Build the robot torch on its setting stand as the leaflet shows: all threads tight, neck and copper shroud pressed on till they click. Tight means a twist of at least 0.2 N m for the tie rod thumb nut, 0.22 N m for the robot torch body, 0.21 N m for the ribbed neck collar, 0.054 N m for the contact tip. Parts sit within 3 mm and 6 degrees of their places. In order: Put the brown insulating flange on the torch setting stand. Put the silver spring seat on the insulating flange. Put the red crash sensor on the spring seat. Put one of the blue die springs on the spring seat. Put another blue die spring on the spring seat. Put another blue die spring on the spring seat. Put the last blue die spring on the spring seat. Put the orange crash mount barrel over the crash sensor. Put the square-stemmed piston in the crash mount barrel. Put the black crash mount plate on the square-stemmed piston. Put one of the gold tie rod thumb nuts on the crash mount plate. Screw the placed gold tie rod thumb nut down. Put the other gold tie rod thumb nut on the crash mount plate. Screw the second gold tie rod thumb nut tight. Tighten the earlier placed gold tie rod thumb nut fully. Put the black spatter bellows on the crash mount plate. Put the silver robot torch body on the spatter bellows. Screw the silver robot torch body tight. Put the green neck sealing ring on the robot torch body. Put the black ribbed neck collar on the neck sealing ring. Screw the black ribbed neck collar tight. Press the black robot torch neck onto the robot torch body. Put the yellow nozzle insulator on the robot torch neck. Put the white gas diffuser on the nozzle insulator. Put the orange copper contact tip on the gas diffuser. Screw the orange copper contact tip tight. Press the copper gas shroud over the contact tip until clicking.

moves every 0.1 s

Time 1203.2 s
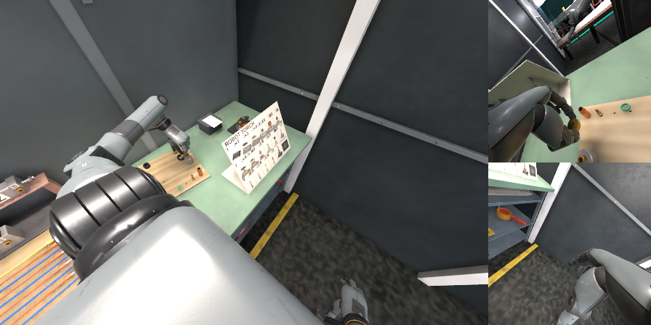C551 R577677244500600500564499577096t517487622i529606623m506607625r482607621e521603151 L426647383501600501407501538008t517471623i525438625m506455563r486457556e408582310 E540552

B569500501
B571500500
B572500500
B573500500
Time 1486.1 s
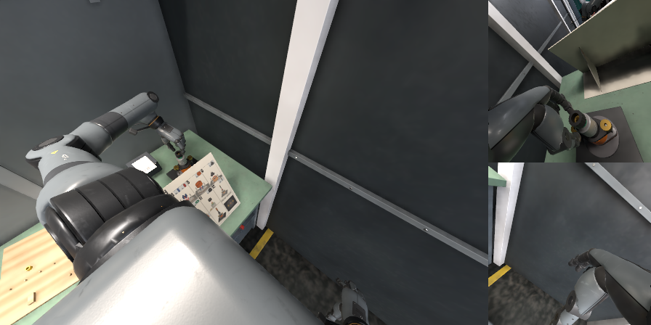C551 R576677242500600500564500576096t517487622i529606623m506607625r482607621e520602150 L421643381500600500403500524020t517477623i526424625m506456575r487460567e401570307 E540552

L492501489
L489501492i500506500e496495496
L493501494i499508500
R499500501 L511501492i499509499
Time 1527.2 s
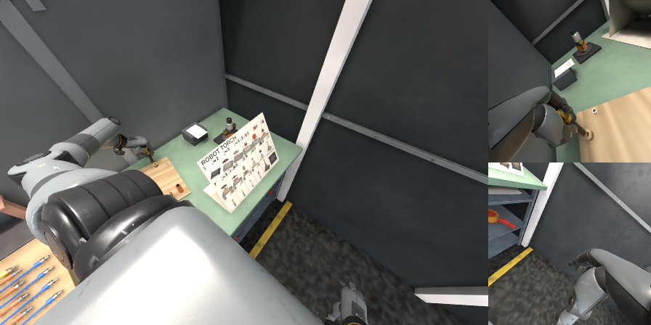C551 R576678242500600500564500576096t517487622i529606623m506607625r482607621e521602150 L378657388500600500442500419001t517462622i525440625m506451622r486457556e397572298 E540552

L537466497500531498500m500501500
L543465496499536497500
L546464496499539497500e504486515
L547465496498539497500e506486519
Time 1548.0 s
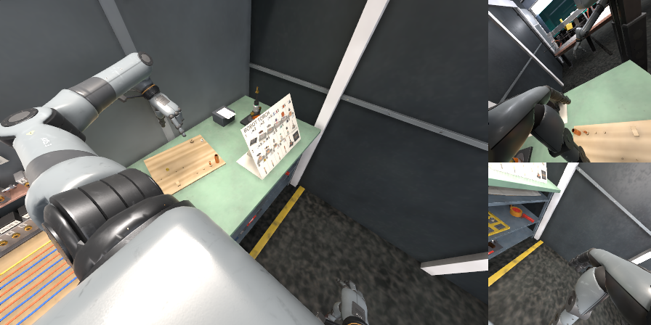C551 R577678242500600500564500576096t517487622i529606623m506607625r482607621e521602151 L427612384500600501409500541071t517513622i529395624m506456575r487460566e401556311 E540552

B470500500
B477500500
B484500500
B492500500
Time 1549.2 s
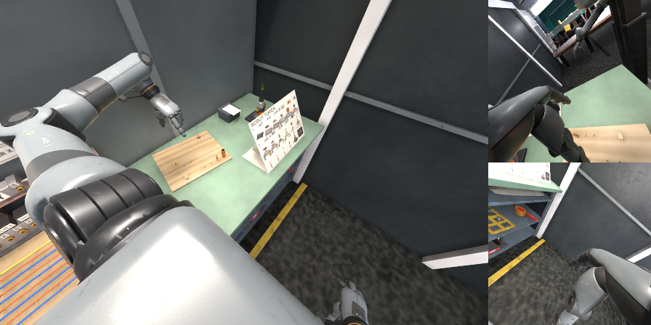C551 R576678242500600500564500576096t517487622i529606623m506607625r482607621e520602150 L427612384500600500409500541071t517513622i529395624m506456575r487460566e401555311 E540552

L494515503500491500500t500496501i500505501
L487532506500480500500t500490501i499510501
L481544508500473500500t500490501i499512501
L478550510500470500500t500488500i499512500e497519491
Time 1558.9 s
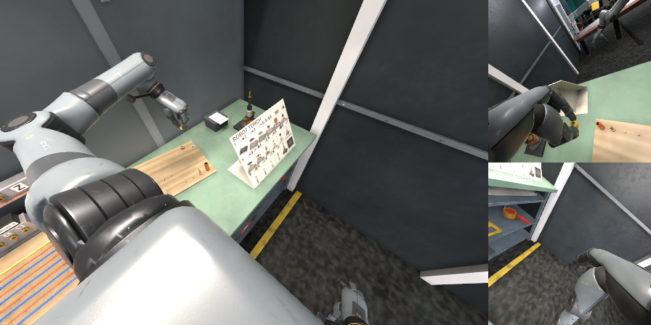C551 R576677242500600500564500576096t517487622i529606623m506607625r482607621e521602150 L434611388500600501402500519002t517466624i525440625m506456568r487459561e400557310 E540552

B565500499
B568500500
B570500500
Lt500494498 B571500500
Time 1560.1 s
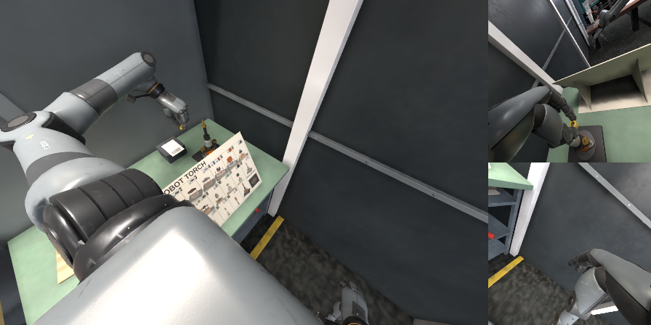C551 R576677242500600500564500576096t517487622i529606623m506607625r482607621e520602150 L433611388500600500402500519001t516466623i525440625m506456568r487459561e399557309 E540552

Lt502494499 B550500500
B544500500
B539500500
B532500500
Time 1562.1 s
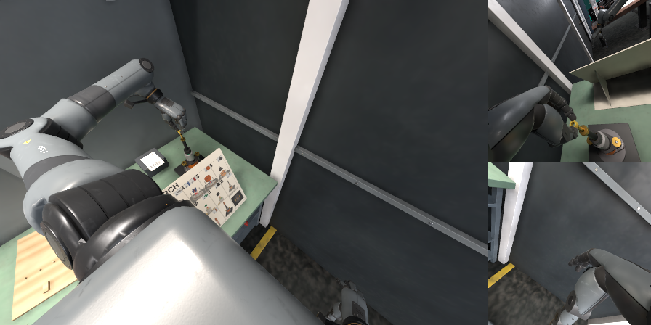C551 R576677242500600500564500576096t517487622i529606623m506607625r482607621e520602150 L431615385500600500402500518001t516466624i525440625m506456568r487459561e398559307 E540552

hold
hold
L502500499503500505500
L505501499505500511500
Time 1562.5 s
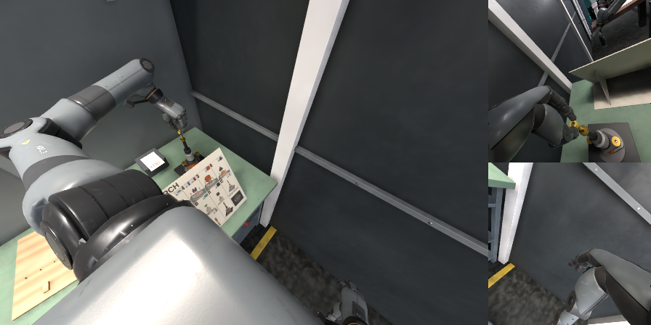C551 R576677242500600500564500576096t517487622i529606623m506607625r482607621e521602150 L431615385497600501402497518002t517467624i525441625m506456568r487459561e398558306 E540552

L505502498506500513500
L505501497506500513500
L504501498505500510500e497491496
L502501499503500506500e498493497
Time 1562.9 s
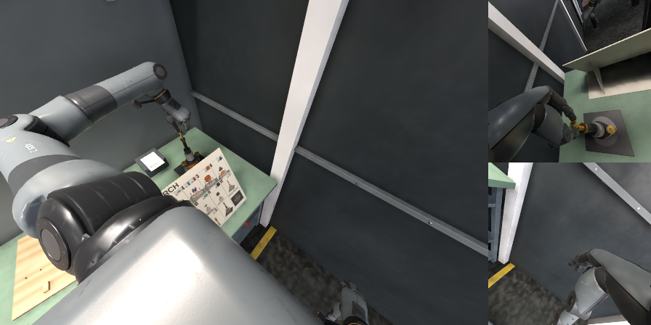C551 R576678242500600500564500576096t517487622i529606623m506607625r482607621e520602150 L432616385479597510404477517002t518467624i525441625m506456568r487459561e396554304 E540552

L501502500
L500502500
L500503500
L500503500
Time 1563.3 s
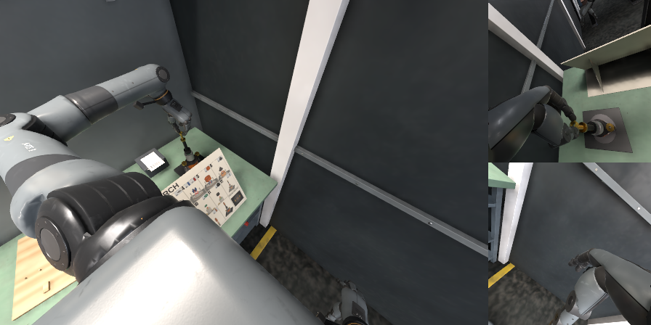C551 R576678242500600500564500576096t517487622i529606623m506607625r482607621e520602150 L433617385477597510404475517002t518467624i525441625m506456568r487459561e396554304 E540552

L499502500
L498501501
L497500501500500501500
L497500501
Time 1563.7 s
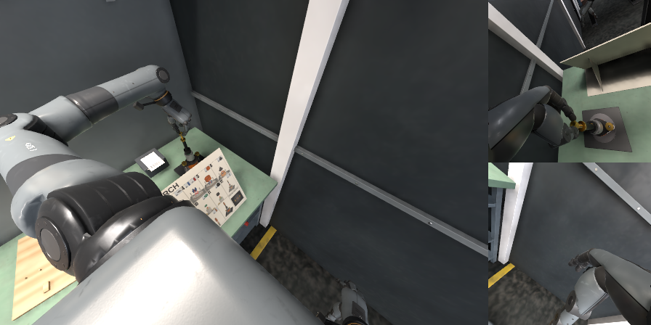C551 R576678242500600500564500576096t517487622i529606623m506607625r482607621e520602150 L432617385477597511405475517002t518467624i525441625m506456568r487459561e396554304 E540552

Lt500494499
L500501500500500499500
L500502500499500496500
L498502501497500492500
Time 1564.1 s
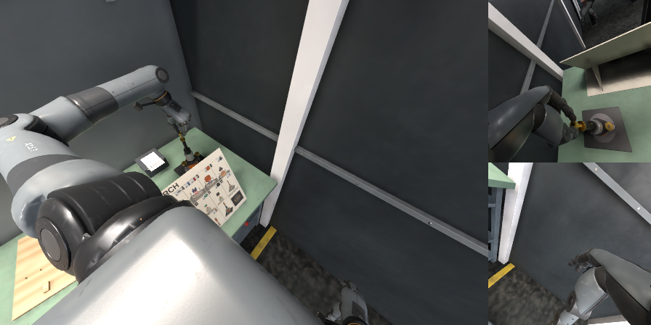C551 R576678242500600500564500576096t517487622i529606623m506607625r482607621e520602150 L431618385479597510404477517002t516467624i525441625m506456568r487459561e396555304 E540552

L497502501494500488500
L498503501493500487500
L499502501496500491500
hold
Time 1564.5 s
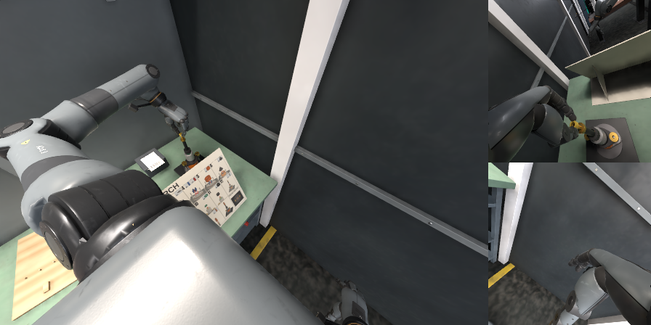C551 R576678242500600500564500576096t517487622i529606623m506607625r482607621e521602150 L431619385495600502402495518002t516467624i525441625m506456568r487459561e398559306 E540552

hold
hold
L500504500499500499500t503494498e501500501
L499509500498500497500e502501503
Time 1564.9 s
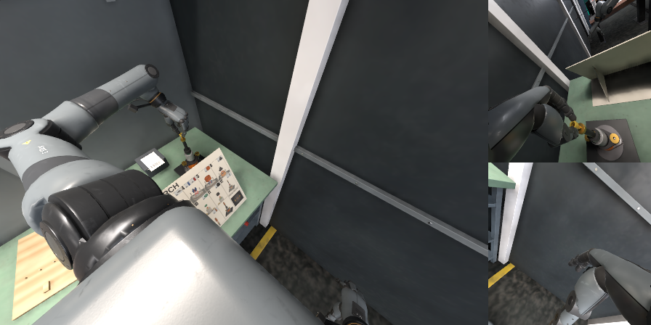C551 R576678242500600500564500576096t517487622i529606623m506607625r482607621e520602150 L431619386496600502402496518002t516467624i525441625m506456568r487459561e398559307 E540552

L499510501498500496500
L499508501
L500505499
L500503499
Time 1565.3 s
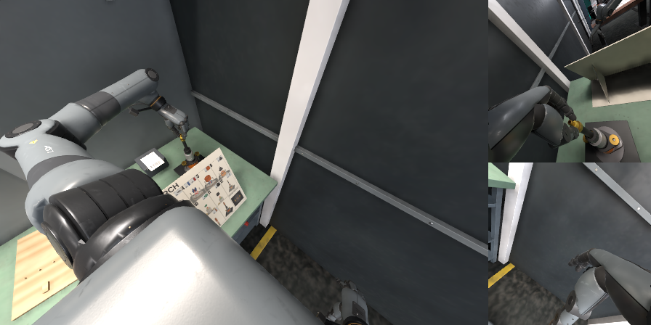C551 R576677242500600500564500576096t517487622i529606623m506607625r482607621e520602150 L431623385500600500402500518002t517467624i525441625m506456568r487459561e399560307 E540552

hold
hold
hold
hold
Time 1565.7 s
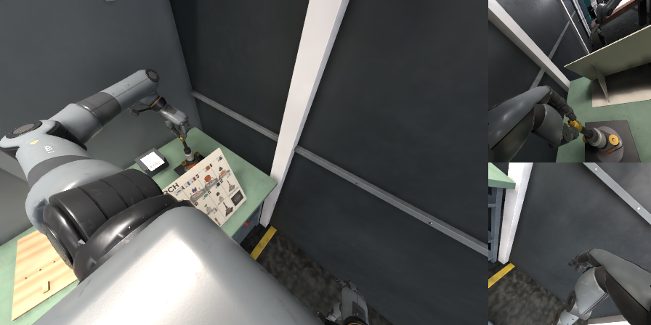C551 R576677242500600500564500576096t517487622i529606623m506607625r482607621e520602150 L431623385499600500402499518002t517467624i525441625m506456568r487459561e399561308 E540552

Lt501495499i500505499
Lt500498500i500502500
Lt500501500i500499500
Lt500501500
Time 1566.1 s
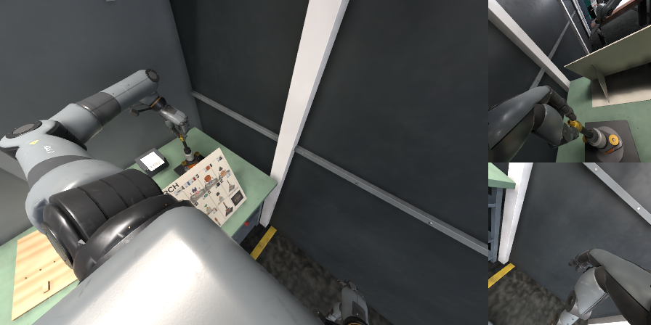C551 R576677242500600500564500576096t517487622i529606623m506607625r482607621e520602150 L431623385499600500402499518003t517468624i525440626m506456568r487459561e399561308 E540552

Lt500502500i500498500
Lt500503500i500498500
Lt500505500i500495500m500500501r500500501
Lm500500504r500501503
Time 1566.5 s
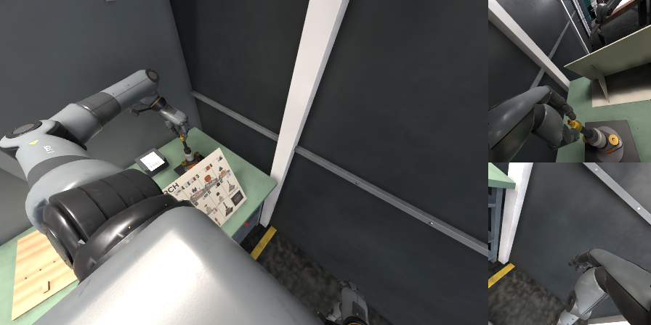C551 R576677242500600500564500576096t517487622i529606623m506607625r482607621e520602150 L431623385499600500402499518008t517471624i525437625m506456568r487459561e399561308 E540552

Lm500500505r500501505
Lm500500505
Lr500500503
Lm500500502
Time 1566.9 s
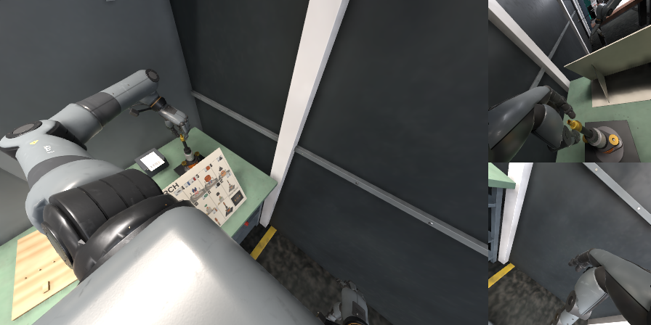C551 R576677242500600500564500576096t517487622i529606623m506607625r482607621e520602150 L431623385499600500402499518012t517473624i525434625m506456574r487460566e399561308 E540552

hold
L500497500
L500494500
L501490500
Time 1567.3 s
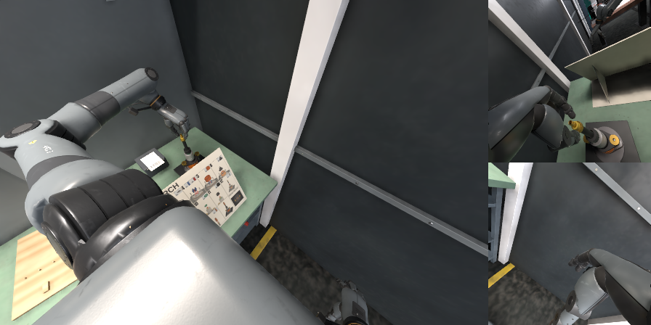C551 R576677242500600500564500576096t517487622i529606623m506607625r482607621e520602150 L431621385499600500402499518012t517473624i525434625m506456575r487460566e399560307 E540552

L501487500
L500487499
L500487500
L500489500
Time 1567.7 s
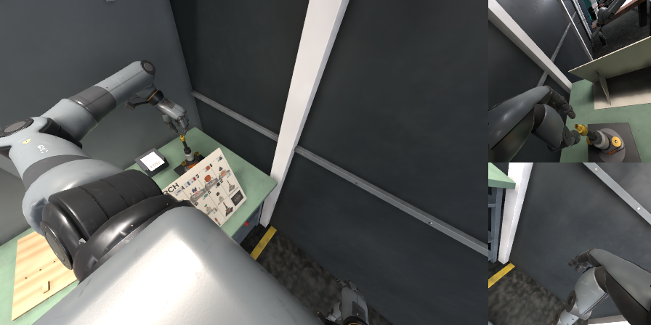C551 R576677242500600500564500576096t517487622i529606623m506607625r482607621e520602150 L431615386500600500402499518012t517473624i525434625m506456575r487460566e398559307 E540552

L500491500
L500493500
L500494500
hold
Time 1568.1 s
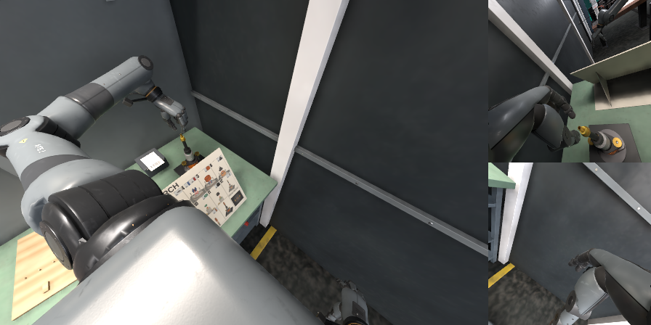C551 R576677242500600500564500576096t517487622i529606623m506607625r482607621e520602150 L431613385499600500402499518012t517473624i525434625m506456575r487460566e398558307 E540552

L500499500
hold
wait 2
B494500500
B485500500
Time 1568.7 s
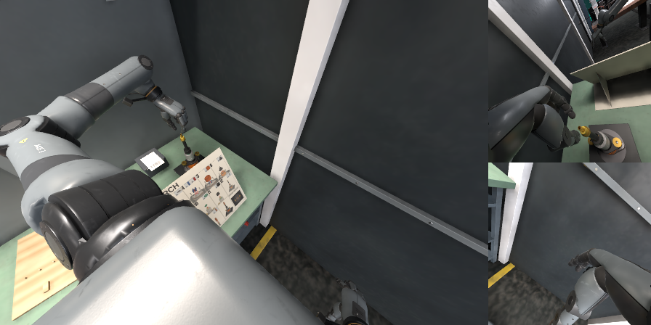C551 R576677242500600500564500576096t517487622i529606623m506607625r482607621e520602149 L431613385499600500402499518012t517473624i525434625m506456575r487460566e398557306 E540552

L499499498500500499500 B474500500
L497498496 B464500501
B455500501
B447500501
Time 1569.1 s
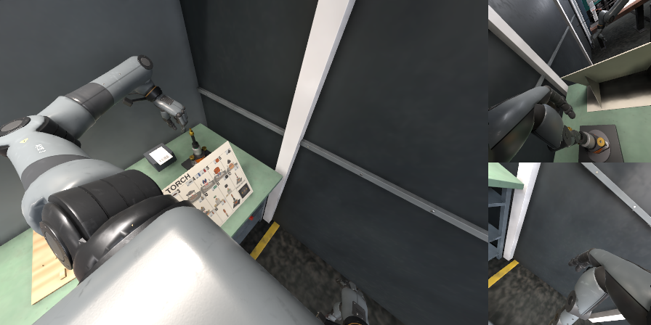C551 R576677242500600500564500576096t517487622i529606623m506607625r482607621e520602150 L431613385500600500402500518012t517473624i525434625m506456575r487460566e398558307 E540552

B441500501
B437500501
B434500501
B434500500
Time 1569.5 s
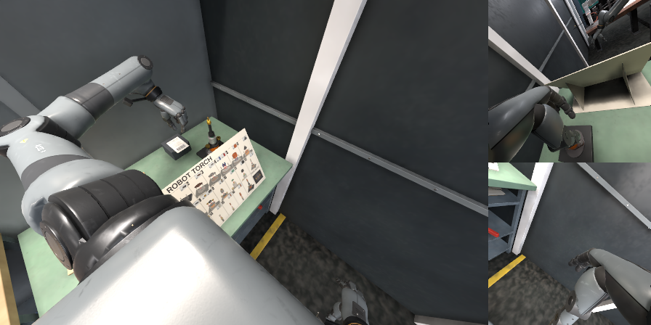C551 R576677242500600500564500577096t517487622i529606623m506607625r482607621e520602150 L431613385500600500402500518012t517473624i525434625m506456575r487460566e398558307 E540552

B435500500
B438500501
B444500501
B450500501
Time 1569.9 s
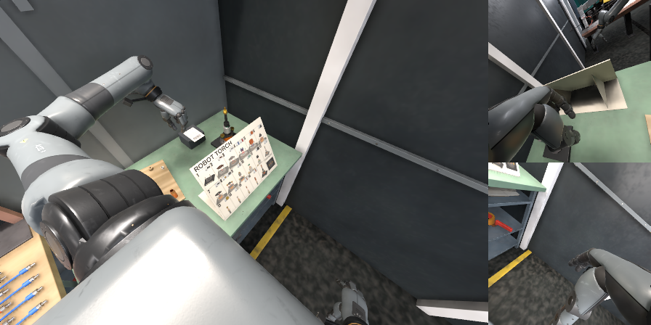C551 R577677242500600500564500576096t517487622i529606623m506607625r482607621e521602151 L431612386500600500402500518012t517473624i525434625m506456575r487460566e399558307 E540552

B458500500
B467500500
B477500500
B488500500
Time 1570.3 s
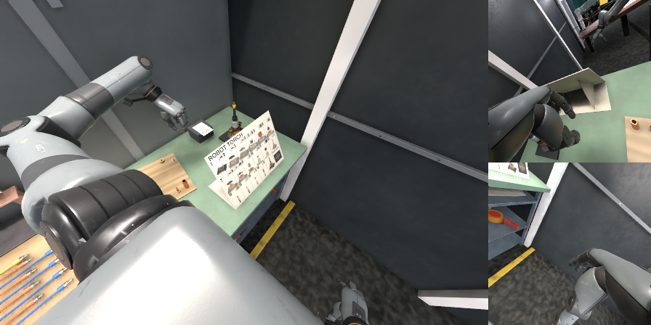C551 R577677243500600500564500576096t517487622i529606623m506607625r482607621e521602151 L431612386500600500402500518012t517473624i525434625m506456575r487460566e399558308 E540552

hold
hold
hold
hold
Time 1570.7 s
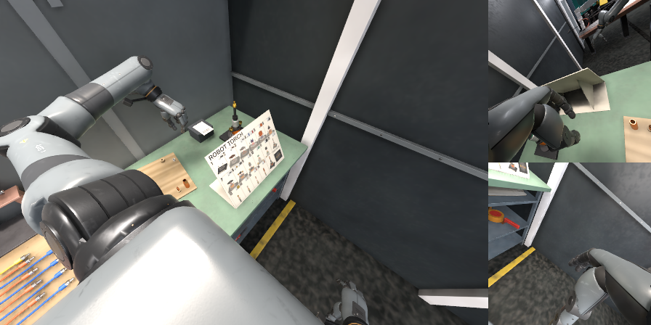C551 R576677242500600500564500576096t517487622i529606623m506607625r482607621e520602149 L431613385500600500402500518012t517473624i525434625m506456575r487460566e398558306 E540552

hold
L490514502500490500500
L482530508500480500500
L475542511500473500500
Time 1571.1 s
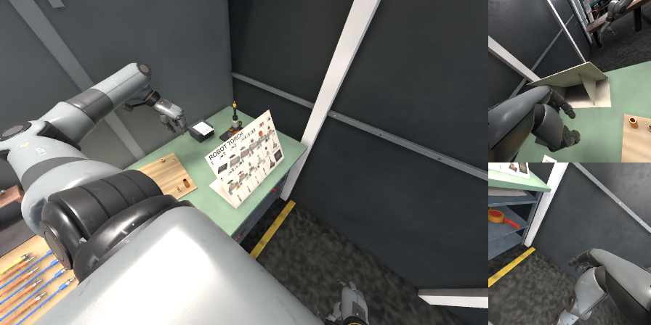C551 R576677242500600500564500576096t517487622i529606623m506607625r482607621e520602150 L427619387500600499400500503012t517473624i525434625m506456575r487460566e397561305 E540552

L471548513501469500500e496516488
L470550512501468500500e497515489
L470550512501467500500
L470550512501468500500
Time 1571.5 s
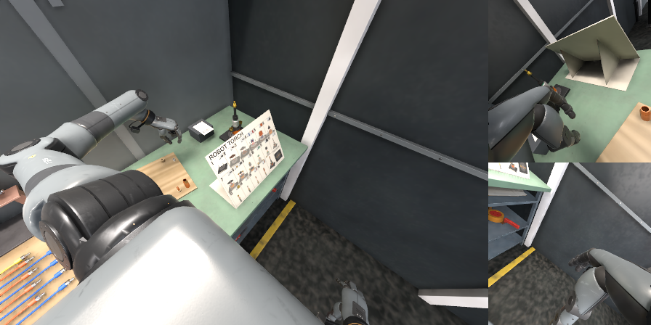C551 R576677242500600500564500576096t517487622i529606623m506607625r482607621e521602150 L415640393501600499409500457012t517473624i525434625m506456575r487460566e397568301 E540552

L471550512501468500500
L473548511501470501500
L476544510501474501500
L483534508501481501500
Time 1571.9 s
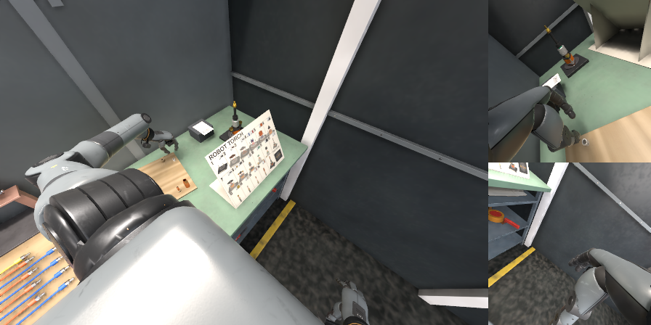C551 R576677242500600500564500576096t517487622i529606623m506607625r482607621e520602150 L403661397501600499436500423012t517473624i525434625m506456575r487460566e400578301 E540552

L489525504501487501500
L494513502501493501500e504505502
Le501499501
L500500500
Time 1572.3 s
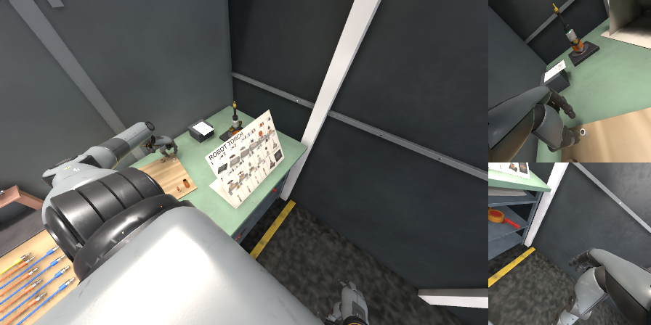C551 R576677242500600500564500576096t517487622i529606623m506607625r482607621e520602150 L400668399500600500446500416012t517473624i525434625m506456575r487460566e402581302 E540552

hold
hold
hold
hold
L498510500
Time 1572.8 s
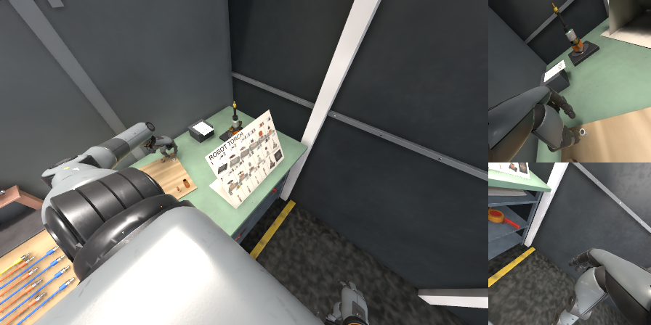C551 R576677242500600500564500576096t517487622i529606623m506607625r482607621e520602150 L400668399500600500446500416012t517473624i525434625m506456575r487460566e402581302 E540552

L497520501
L498522501
L499518501
L499514500
